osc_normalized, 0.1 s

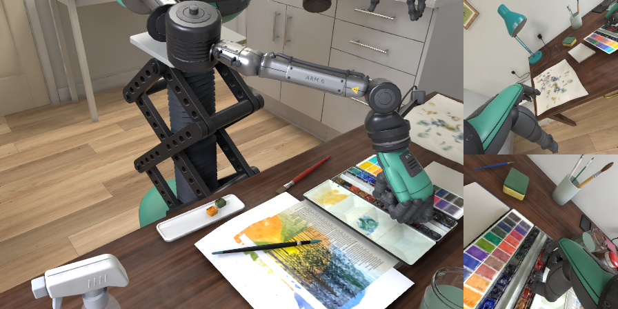R 687 -152 782, -20 2 -98, 97 -11 -21, 10, tips 18 29 106, 18 65 107, 6 43 74, -10 40 66, -22 39 60. L 407 330 999, 0 0 -100, -100 0 0, 96, tips 15 12 123, 21 -106 124, 4 -106 125, -13 -107 122, -28 -104 102. Base. Camera 863 -753 1270, -58 60 -55, 72 69 0

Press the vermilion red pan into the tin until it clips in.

[0.000, 0.000, 0.000, 0.000, 0.000, 0.000, 0.78, 0.000, 0.000, 0.000, 0.000, 0.000, 0.000, 0.000, 0.000, 0.000, 0.000, 0.000, 0.000, 0.000, 0.000, 0.000, 0.000, 0.000, 0.000, 0.000, 0.000, 0.000, -1.00, 0.000, 0.000, 0.000, 0.000, 0.000, 0.000, 0.000, 0.000, 0.000, 0.000, 0.000, 0.000, 0.000, 0.000, 0.000, 0.000, 0.000, 0.000]
